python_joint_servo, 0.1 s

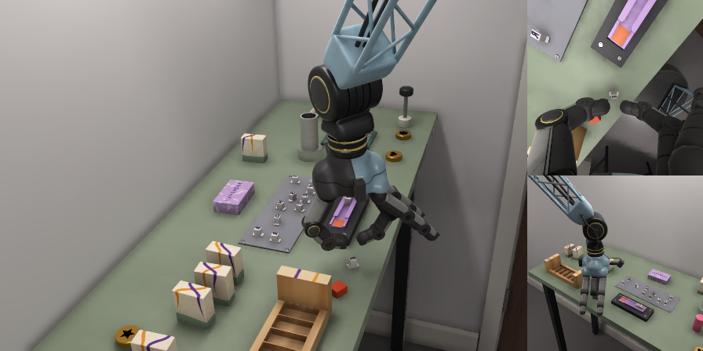R joints -22 40 -47 124 45 38 106, 555 -156 47, -5 -2 -100, -96 -28 5, 15, tips 0 -20 158, 30 125 156, 0 18 160, -30 125 157. Torso joints 520. Camera 563 624 606, 15 -87 -48, -99 -13 -7
arm.servo_j([-0.376, 0.702, -0.813, 2.158, 0.792, 0.668, 1.859])
arm.gripper.move(0.015)
arm.move_thumb(0.000, -0.020, 0.158)
arm.move_index(0.030, 0.125, 0.156)
arm.move_middle(0.000, 0.018, 0.160)
arm.move_ring(-0.030, 0.125, 0.157)
torso.move(0.520)

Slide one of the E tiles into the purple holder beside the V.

arm.servo_j([-0.358, 0.681, -0.789, 2.177, 0.811, 0.638, 1.810])
arm.move_middle(0.000, 0.017, 0.160)
